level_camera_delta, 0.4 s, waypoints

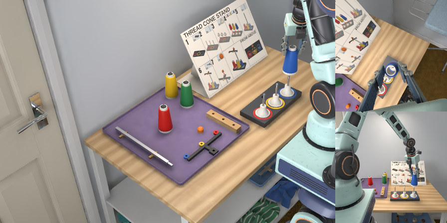R 412 1046 1563, 0 94 34, 100 0 0, 44. Base. Camera 1287, -4 65 76, 100 7 0

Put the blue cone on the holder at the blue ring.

R500549500500500500494 B500500500
